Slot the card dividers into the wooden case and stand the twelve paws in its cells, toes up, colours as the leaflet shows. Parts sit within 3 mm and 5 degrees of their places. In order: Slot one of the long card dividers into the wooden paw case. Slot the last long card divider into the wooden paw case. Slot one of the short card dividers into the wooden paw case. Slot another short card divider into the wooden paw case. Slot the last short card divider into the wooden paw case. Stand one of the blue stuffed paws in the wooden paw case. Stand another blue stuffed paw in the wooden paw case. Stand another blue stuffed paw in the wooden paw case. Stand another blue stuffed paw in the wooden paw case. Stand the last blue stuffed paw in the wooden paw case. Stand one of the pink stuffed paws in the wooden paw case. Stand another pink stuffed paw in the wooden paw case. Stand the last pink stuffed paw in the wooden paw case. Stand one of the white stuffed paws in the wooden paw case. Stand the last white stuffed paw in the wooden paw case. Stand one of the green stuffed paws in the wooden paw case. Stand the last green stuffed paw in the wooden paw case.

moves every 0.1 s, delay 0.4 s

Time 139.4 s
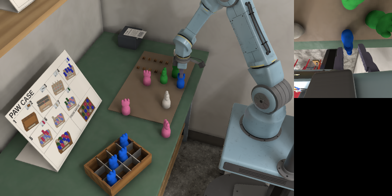C542 R542745554501600499517501599035e575623527

hold
R501500500500500500485
hold
hold
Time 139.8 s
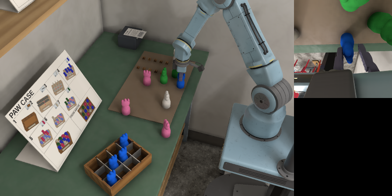C542 R542749555500600499516501599035e572626530

hold
hold
R499500500500500500495
hold
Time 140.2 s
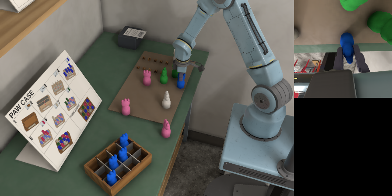C542 R542749555500600499516501599024e572626530

R500500500
hold
R500499500
R500493500
R500484500
